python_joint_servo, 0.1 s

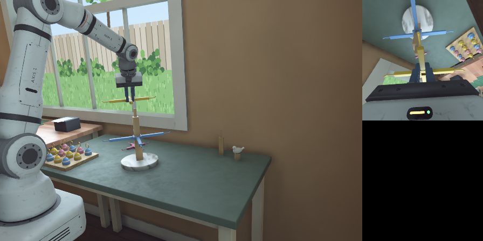R joints -1 15 100 21 50 -55, 613 72 317, 28 28 -92, -70 71 0, 13. Torso joints 415. Camera -278 -691 487, 84 48 -24, 48 -88 -5
arm.servo_j([-0.019, 0.257, 1.747, 0.373, 0.867, -0.964])
arm.gripper.move(0.013)
torso.move(0.415)

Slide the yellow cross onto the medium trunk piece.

arm.servo_j([0.057, 0.224, 1.816, 0.406, 0.860, -1.065])
arm.gripper.move(0.007)
